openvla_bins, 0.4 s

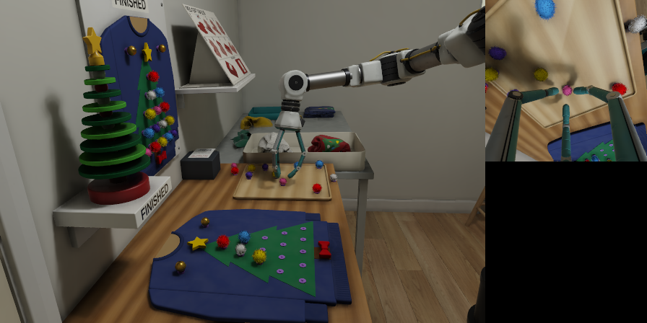R 129 40 1142, -11 99 13, 36 16 -92, 36, tips 0 -25 200, 21 12 199, -21 12 199. Base. Camera 1281, -6 -94 -32

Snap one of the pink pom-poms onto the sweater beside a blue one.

128 129 128 128 128 128 53 128 128 128 128 128 128 128 128 128 128 128 128
